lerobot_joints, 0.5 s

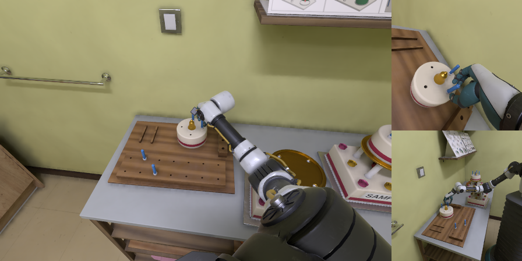R joints 19 38 80 27 -59 14, 538 -523 129, 10 -2 -99, 95 -31 11, 25, tips 15 27 124, 24 67 125, 7 67 125, -10 40 64, -22 40 57. Torso joints 451. Base. Head -41 44. Camera 54 -60 717, 54 -47 -70, -66 -76 0
{"j1.pos": 19.3, "j2.pos": 38.2, "j3.pos": 80.3, "j4.pos": 27.5, "j5.pos": -59.2, "j6.pos": 13.6, "grip.pos": 26, "thumb_x.pos": 15.3, "thumb_y.pos": 26.9, "thumb_z.pos": 124.2, "index_x.pos": 23.9, "index_y.pos": 66.8, "index_z.pos": 125.4, "middle_x.pos": 6.6, "middle_y.pos": 66.7, "middle_z.pos": 124.9, "ring_x.pos": -10.0, "ring_y.pos": 40.3, "ring_z.pos": 64.1, "little_x.pos": -21.8, "little_y.pos": 39.9, "little_z.pos": 56.8, "t1.pos": 450.7, "forward.pos": 0.0, "left.pos": 0.0, "turn_left.pos": 0.0, "pan.pos": -41.0, "tilt.pos": 43.9}

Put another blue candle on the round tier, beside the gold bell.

{"j1.pos": 27.9, "j2.pos": 35.7, "j3.pos": 87.9, "j4.pos": 26.9, "j5.pos": -74.0, "j6.pos": 11.2, "grip.pos": 27, "thumb_x.pos": 15.4, "thumb_y.pos": 26.9, "thumb_z.pos": 124.3, "index_x.pos": 23.8, "index_y.pos": 66.9, "index_z.pos": 125.7, "middle_x.pos": 6.5, "middle_y.pos": 67.8, "middle_z.pos": 125.0, "ring_x.pos": -10.1, "ring_y.pos": 40.2, "ring_z.pos": 64.9, "little_x.pos": -21.8, "little_y.pos": 39.7, "little_z.pos": 59.3, "t1.pos": 450.7, "forward.pos": 0.0, "left.pos": 0.0, "turn_left.pos": 0.0, "pan.pos": -40.9, "tilt.pos": 43.9}
